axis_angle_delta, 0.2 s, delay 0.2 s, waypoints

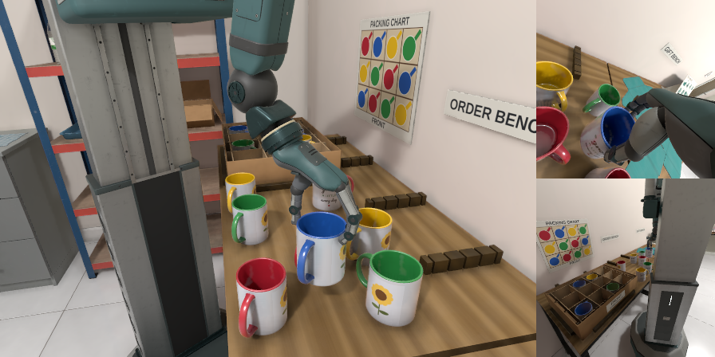R 438 115 163, 1 -3 -100, 95 31 0, 72, tips 15 4 125, 21 92 125, 4 90 125. Base. Camera 743 -205 442, -74 54 -41, 60 80 -5

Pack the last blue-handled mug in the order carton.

position: -0.3 1.3 5.4; rotation: 0.57 -0.11 0.81 0.4; gripper: 5.7; thumb: 0.2 4.1 -0.7; index: -0.1 -2.9 -0.3; middle: 0.0 -1.3 -0.2
base: 0.0 0.0 0.0
